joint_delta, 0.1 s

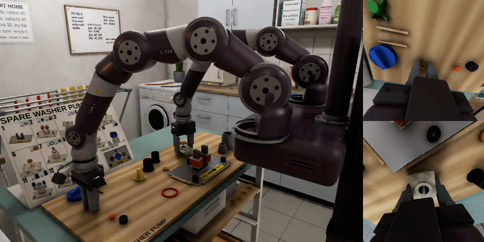R joints -15 55 22 75 0 29 -146, 498 -71 39, -1 0 -100, 33 94 -1, 57. L joints 28 53 33 63 0 32 -118, 469 402 26, 0 0 -100, -100 -1 0, 21. Torso joints 825. Base. Camera -159 744 482, 61 -74 -29, -77 -63 -1

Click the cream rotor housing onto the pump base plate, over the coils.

R499500500500500500501484 L500500500500500500500487 B500500500
